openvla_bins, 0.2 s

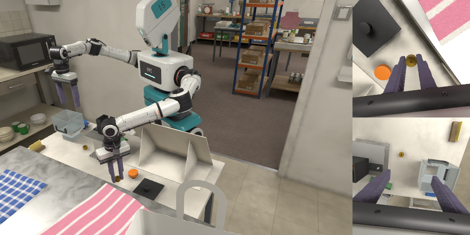R -555 -78 1241, 0 88 48, -90 -21 39, 95. L -259 265 1041, -1 87 49, -83 26 -48, 24. Base. Camera 810, 0 -88 -48

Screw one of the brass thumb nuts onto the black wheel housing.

128 128 128 128 128 128 190 113 95 123 128 128 128 1 128 128 128
